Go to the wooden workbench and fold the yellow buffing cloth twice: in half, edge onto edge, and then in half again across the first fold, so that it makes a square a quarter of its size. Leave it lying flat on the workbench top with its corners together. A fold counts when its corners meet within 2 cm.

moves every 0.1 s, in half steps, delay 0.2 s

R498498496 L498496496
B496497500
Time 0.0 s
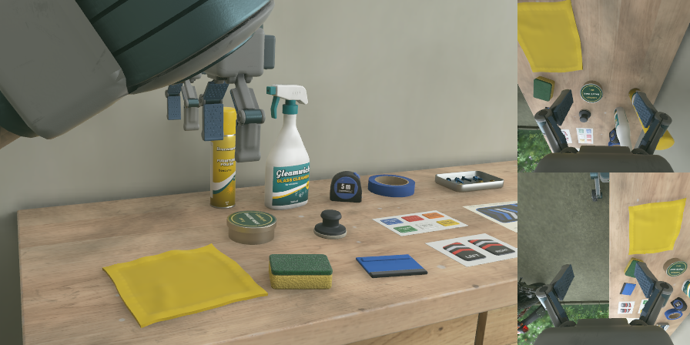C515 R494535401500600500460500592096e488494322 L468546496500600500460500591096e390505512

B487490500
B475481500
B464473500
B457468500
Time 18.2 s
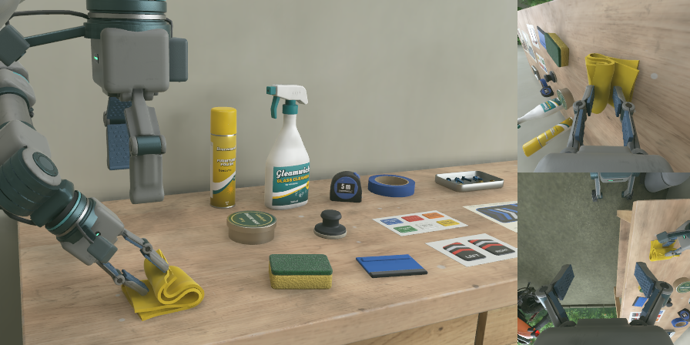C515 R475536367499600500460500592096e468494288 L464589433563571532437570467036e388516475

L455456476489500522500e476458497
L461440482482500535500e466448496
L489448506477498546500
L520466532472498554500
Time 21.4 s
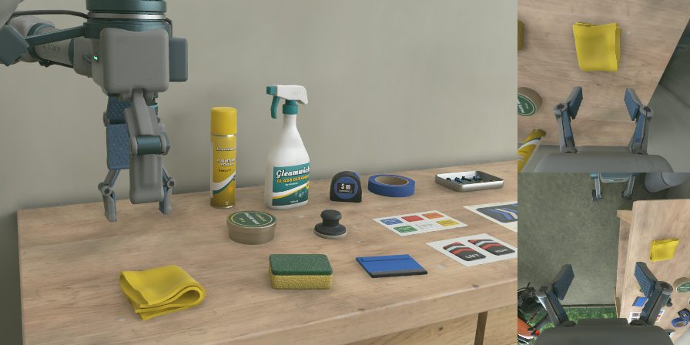C515 R475536367499600500460500592096e468494288 L457567447500600500411500454070e382507475

L475456529
L487476514
hold
L501496497500500500500
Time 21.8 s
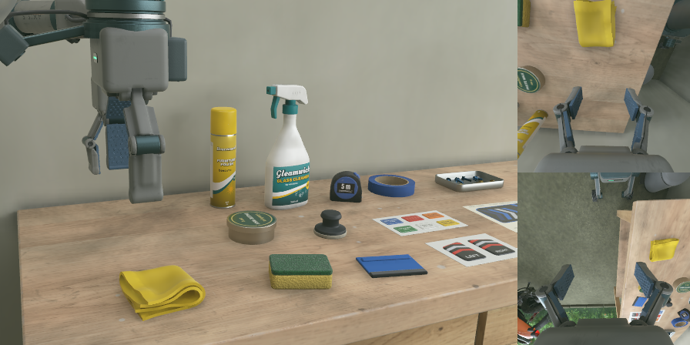C515 R475535367500600500460500592096e468494288 L450554456500600500411500454070e372505477

hold
hold
L498498496
hold
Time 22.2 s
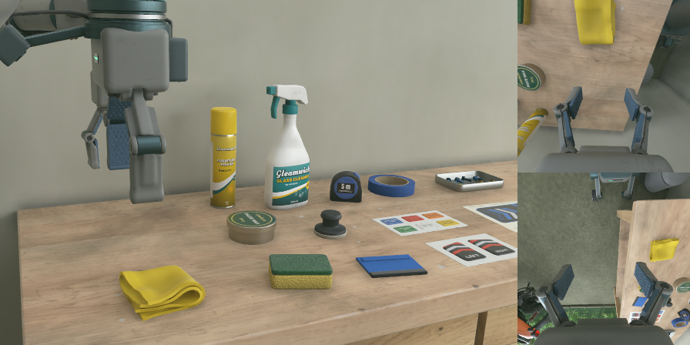C515 R475536367499600500460500592096e468494288 L450553457500600500411500454070e372504477

hold
hold
hold
hold
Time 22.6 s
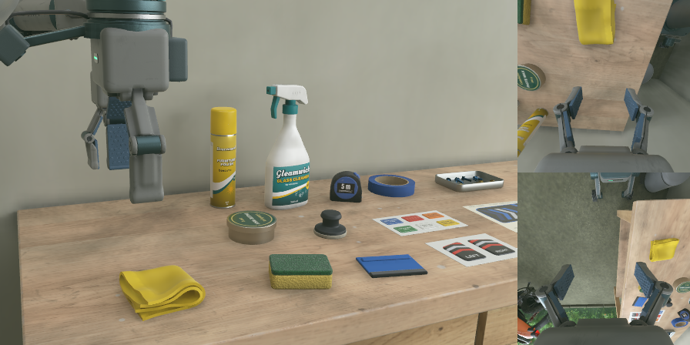C515 R475536367500600500460500592096e468494288 L450553457500600500411500454070e372504477

hold
hold
hold
hold
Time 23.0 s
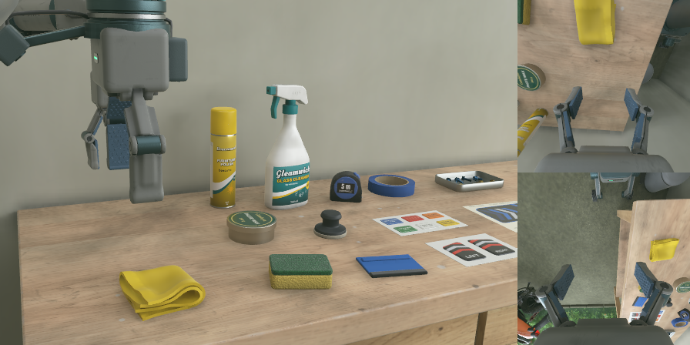C515 R475536367500600500460500592096e468494288 L450553457500600500411500454070e372505477

hold
hold
hold
hold
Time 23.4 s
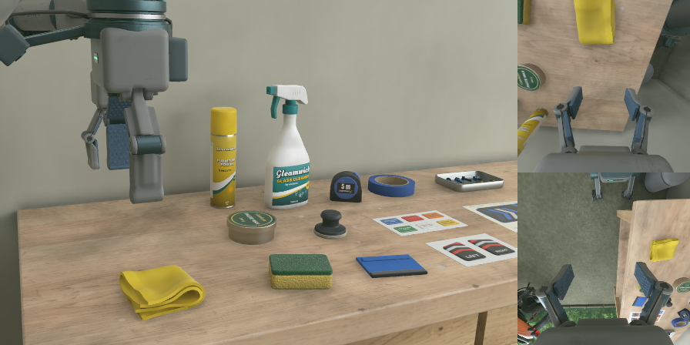C515 R475536367499600500460500592096e468494288 L450553457500600500411500454070e372505477

done
